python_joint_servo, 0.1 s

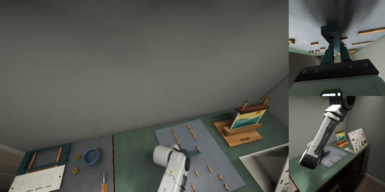R joints -100 38 124 112 115 59 -126, 688 -35 55, 19 -66 -72, 96 27 0, 23. Torso joints 600. Base. Camera 522 196 721, 68 0 -73, 1 -100 0
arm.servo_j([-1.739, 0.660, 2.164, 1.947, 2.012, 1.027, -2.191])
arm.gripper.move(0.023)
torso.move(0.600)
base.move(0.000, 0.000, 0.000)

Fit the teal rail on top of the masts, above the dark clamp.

arm.servo_j([-1.705, 0.648, 2.145, 2.014, 2.089, 1.071, -2.247])
arm.gripper.move(0.013)
